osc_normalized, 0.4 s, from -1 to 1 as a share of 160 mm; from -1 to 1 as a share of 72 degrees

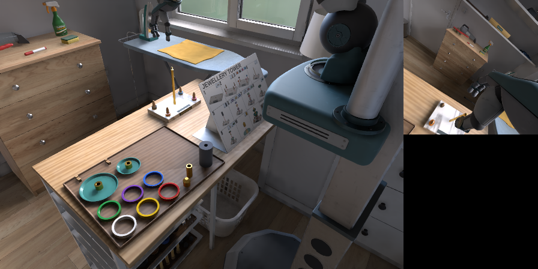R 707 40 1217, -3 5 -100, 100 -4 -3, 61, tips 15 9 124, 24 85 125, 7 85 125. Base. Camera -139 668 1534, 56 -56 -61, -71 -71 0

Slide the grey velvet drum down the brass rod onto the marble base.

[-0.341, 0.279, -0.298, -0.087, -0.047, 0.191, -0.27, 0.000, 0.000, 0.000, 0.000, 0.000, 0.000, 0.000, 0.000, 0.000, 0.000, 0.000, 0.000]
